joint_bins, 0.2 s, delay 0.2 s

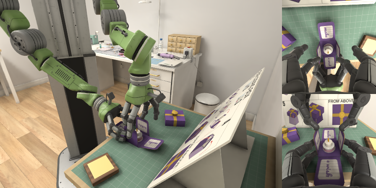R joints -52 -7 28 34 50 27 36, 468 168 830, 80 49 -34, 52 -85 0, 67, tips 18 -41 147, 18 42 147, -18 41 147, -18 -42 147. L joints -1 -10 61 36 34 -105 149, 509 189 882, 0 -1 -100, 42 -91 1, 117, tips 18 69 147, 18 -64 147, -18 -32 145, -18 32 145. Torso joints 841. Base. Camera 939 19 1225, -83 34 -45, 38 93 -1

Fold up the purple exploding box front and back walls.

128 128 128 128 128 128 128 145 128 126 128 128 131 128 128 131 128 128 125 128 128 128 128 128 128 128 128 236 128 128 128 128 128 128 128 128 128 128 128 128 128 128 128 128
